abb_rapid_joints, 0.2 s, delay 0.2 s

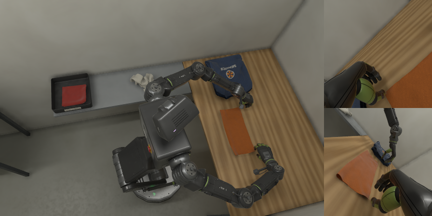R joints 65 40 -78 53 133 -57 -97, 596 -213 80, 21 25 -95, 11 95 27, 24, tips 15 27 124, 21 66 125, 4 66 125, -12 67 121, -28 69 109. L joints 80 21 -102 58 67 -37 35, 673 107 78, 3 -1 -100, -95 30 -3, 25, tips 15 -27 124, 21 -67 125, 4 -67 125, -13 -66 121, -28 -69 109. Torso joints 444. Base. Camera -164 -340 1477, 19 39 -90, 94 -34 5
T_ROB_R: MoveAbsJ [65.1,39.8,-77.8,53.2,133.2,-57.0,-96.9], vmax, fine, tool0;
T_ROB_R: g_MoveTo 24.0;
T_ROB_R: Set_thumb [15.2,27.2,124.3];
T_ROB_R: Set_index [21.0,66.3,125.0];
T_ROB_R: Set_middle [4.1,66.0,125.3];
T_ROB_R: Set_ring [-12.4,66.7,121.4];
T_ROB_R: Set_little [-27.6,69.0,109.3];
T_ROB_L: MoveAbsJ [79.7,20.7,-101.9,58.3,67.1,-36.7,35.3], vmax, fine, tool0;
T_ROB_L: g_MoveTo 24.6;
T_ROB_L: Set_thumb [15.0,-27.1,124.4];
T_ROB_L: Set_index [21.2,-66.5,125.4];
T_ROB_L: Set_middle [3.7,-66.7,125.0];
T_ROB_L: Set_ring [-12.9,-66.4,121.4];
T_ROB_L: Set_little [-27.5,-68.9,109.1];
Set_torso [444.1];
Set_base [0.0,0.0,0.0];

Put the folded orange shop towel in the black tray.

T_ROB_R: MoveAbsJ [65.6,39.4,-78.2,53.3,132.7,-56.9,-96.1], vmax, fine, tool0;
T_ROB_R: g_MoveTo 47.8;
T_ROB_R: Set_thumb [15.2,15.2,124.3];
T_ROB_R: Set_index [21.0,78.4,125.0];
T_ROB_R: Set_middle [4.1,78.0,125.3];
T_ROB_R: Set_ring [-12.4,77.7,121.4];
T_ROB_R: Set_little [-27.6,80.0,109.3];
T_ROB_L: MoveAbsJ [80.1,22.2,-101.9,61.0,67.5,-36.7,33.2], vmax, fine, tool0;
T_ROB_L: g_MoveTo 48.4;
T_ROB_L: Set_thumb [15.0,-15.1,124.4];
T_ROB_L: Set_index [21.2,-78.5,125.4];
T_ROB_L: Set_middle [3.7,-78.7,125.0];
T_ROB_L: Set_ring [-12.9,-79.2,121.5];
T_ROB_L: Set_little [-27.5,-79.9,109.1];
